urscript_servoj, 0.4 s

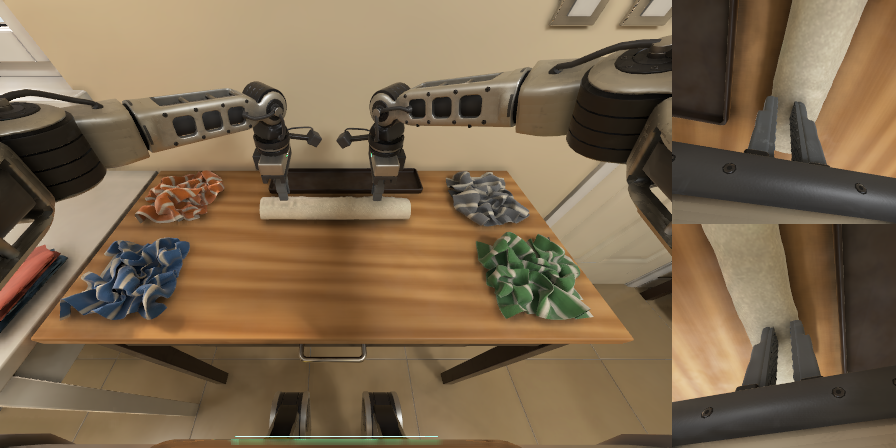R joints 96 14 -116 63 -73 71 -45, 549 -99 861, -1 -1 -100, 100 1 -1, 14. L joints 85 21 -96 65 -91 82 -45, 550 127 862, -1 0 -100, -100 -1 1, 14. Torso joints 385. Base. Head 0 50. Camera 118 0 1254, 65 0 -76, 0 -100 0
servoj([1.6725, 0.2482, -2.0312, 1.1054, -1.2739, 1.2406, -0.7932]) # right
rq_move(222) # right
servoj([1.4888, 0.3735, -1.6673, 1.1415, -1.5825, 1.4267, -0.7929]) # left
rq_move(222) # left
set_torso([0.385])
set_base([0.000, 0.000, 0.0000])
set_head([0.0008, 0.8683])

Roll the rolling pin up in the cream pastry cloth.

servoj([1.7090, 0.2721, -2.0271, 1.1670, -1.2814, 1.2423, -0.7582]) # right
rq_move(194) # right
servoj([1.5137, 0.4009, -1.6613, 1.2026, -1.5846, 1.4381, -0.7592]) # left
rq_move(195) # left
set_head([0.0023, 0.8659])
